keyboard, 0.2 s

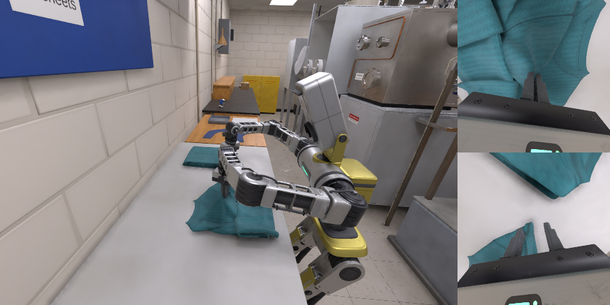R 14 543 1110, -9 99 11, 77 0 64, 41. L 3 567 794, 0 100 0, -91 0 41, 3. Base. Camera 1501, 2 41 91, 100 -4 0

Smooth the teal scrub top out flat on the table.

L> a6 r21 s17 q3 x3
